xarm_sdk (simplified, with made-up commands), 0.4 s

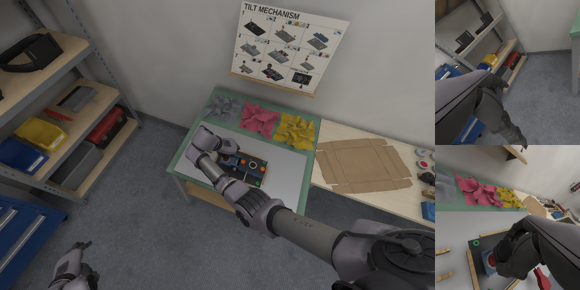R 532 -319 868, 1 0 -100, -33 -94 -1, 45, tips 14 16 124, 23 76 125, 5 77 125, -12 42 56, -28 40 51. L 455 338 888, 0 0 -100, -100 0 0, 96, tips 15 12 123, 26 -105 124, 5 -106 125, -16 -106 122, -40 -102 103. Base. Head -36 60. Camera 214 -39 1668, 41 -29 -87, -58 -81 0
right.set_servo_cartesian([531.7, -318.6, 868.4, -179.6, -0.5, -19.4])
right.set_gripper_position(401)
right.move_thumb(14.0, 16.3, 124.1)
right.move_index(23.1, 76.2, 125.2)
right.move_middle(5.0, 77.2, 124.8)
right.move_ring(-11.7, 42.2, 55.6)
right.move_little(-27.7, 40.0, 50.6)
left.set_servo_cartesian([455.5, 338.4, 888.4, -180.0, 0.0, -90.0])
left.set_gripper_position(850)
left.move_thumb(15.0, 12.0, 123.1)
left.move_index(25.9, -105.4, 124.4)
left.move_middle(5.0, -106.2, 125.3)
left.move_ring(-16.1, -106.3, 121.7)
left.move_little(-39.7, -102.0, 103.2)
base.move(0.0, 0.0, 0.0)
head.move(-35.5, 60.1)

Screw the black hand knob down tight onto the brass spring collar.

right.set_servo_cartesian([531.2, -318.5, 869.4, -179.9, 0.2, -44.9])
right.set_gripper_position(271)
right.move_thumb(17.2, 28.8, 122.3)
right.move_index(22.3, 70.3, 124.5)
right.move_middle(5.0, 70.2, 123.2)
right.move_ring(-11.6, 42.6, 55.2)
right.move_little(-27.5, 40.0, 50.6)
left.set_servo_cartesian([455.7, 338.6, 888.6, -180.0, 0.0, -90.0])
base.move(0.0, 0.1, 0.0)
head.move(-35.4, 60.1)
